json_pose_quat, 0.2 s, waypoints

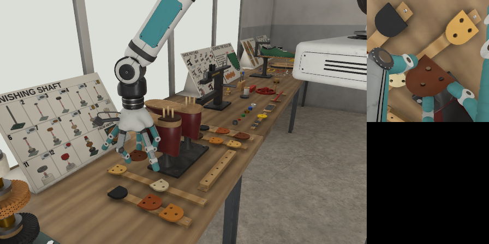R 498 428 90, 1 0 -100, 25 -97 0, 56, tips 0 -35 146, 103 -34 137, 22 30 146, -21 29 146, -102 -33 139. Camera -109 771 464, 70 -61 -37, -66 -75 -1
{"arm": {"position": [0.498, 0.428, 0.090], "rotation": [0.002, -0.992, -0.125, -0.005], "gripper": 0.056, "thumb": [0.000, -0.035, 0.146], "index": [0.103, -0.034, 0.137], "middle": [0.022, 0.030, 0.146], "ring": [-0.021, 0.029, 0.146], "little": [-0.102, -0.033, 0.139]}}

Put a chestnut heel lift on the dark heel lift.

{"arm": {"position": [0.497, 0.428, 0.144], "rotation": [0.002, -0.992, -0.130, -0.003], "gripper": 0.042, "thumb": [0.000, -0.025, 0.143], "index": [0.099, -0.032, 0.140], "middle": [0.018, 0.025, 0.144], "ring": [-0.017, 0.022, 0.144], "little": [-0.101, -0.033, 0.139]}}
